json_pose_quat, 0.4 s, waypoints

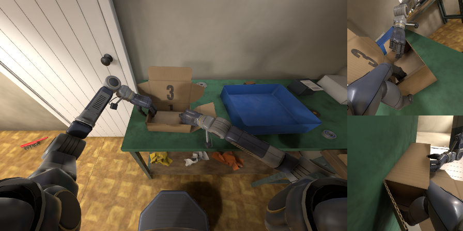R 538 -87 36, 82 -7 -57, 8 100 0, 31, tips 15 24 124, 24 70 125, 6 70 125, -10 40 63, -21 39 57. L 537 141 52, 1 -15 -99, 5 99 -15, 31, tips 15 -23 125, 24 -69 125, 7 -70 126, -11 -40 66, -22 -39 59. Base. Head 0 50. Camera 108 1 554, 64 0 -77, 0 -100 0
{"right": {"position": [0.538, -0.087, 0.036], "rotation": [0.461, 0.037, 0.886, -0.019], "gripper": 0.031, "thumb": [0.015, 0.024, 0.124], "index": [0.024, 0.070, 0.125], "middle": [0.006, 0.070, 0.125], "ring": [-0.010, 0.040, 0.063], "little": [-0.021, 0.039, 0.057]}, "left": {"position": [0.537, 0.141, 0.052], "rotation": [0.009, 0.024, 0.997, -0.075], "gripper": 0.031, "thumb": [0.015, -0.023, 0.125], "index": [0.024, -0.069, 0.125], "middle": [0.007, -0.070, 0.126], "ring": [-0.011, -0.040, 0.066], "little": [-0.022, -0.039, 0.059]}, "base": [0.000, 0.000, 0.000], "head": [0.000, 0.871]}

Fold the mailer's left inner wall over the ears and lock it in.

{"right": {"position": [0.536, -0.092, 0.079], "rotation": [0.393, 0.035, 0.919, 0.011], "thumb": [0.015, 0.023, 0.124], "middle": [0.006, 0.069, 0.126], "ring": [-0.010, 0.040, 0.066], "little": [-0.021, 0.039, 0.059]}, "left": {"position": [0.536, 0.139, 0.043], "rotation": [-0.002, 0.027, 0.997, -0.068], "thumb": [0.015, -0.024, 0.125], "middle": [0.007, -0.069, 0.126], "ring": [-0.010, -0.041, 0.071], "little": [-0.021, -0.039, 0.059]}}
